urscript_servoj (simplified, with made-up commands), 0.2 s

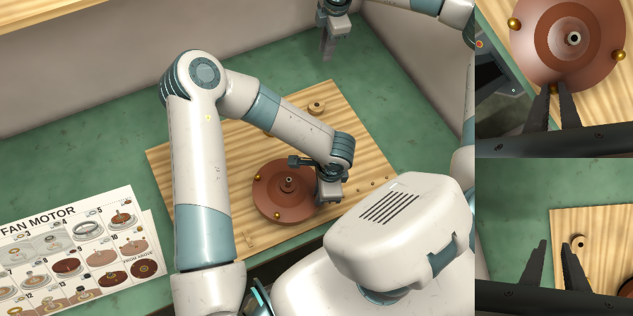R joints 98 44 -102 84 -84 84 -38, 680 -330 177, 0 0 -100, -98 22 0, 27. L joints 106 -13 -116 119 90 -57 -163, 324 -126 84, 0 0 -100, 93 -37 0, 16. Torso joints 761. Base. Camera 21 214 1128, 42 -16 -89, -41 -91 -3
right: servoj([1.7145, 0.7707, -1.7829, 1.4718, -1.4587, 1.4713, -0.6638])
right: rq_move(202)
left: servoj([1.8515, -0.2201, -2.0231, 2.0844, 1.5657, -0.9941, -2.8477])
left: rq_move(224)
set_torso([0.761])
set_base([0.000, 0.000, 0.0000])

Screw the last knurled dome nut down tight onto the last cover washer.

left: servoj([1.8459, -0.2185, -2.0211, 2.0835, 1.5700, -1.0036, -2.3449])
left: rq_move(194)
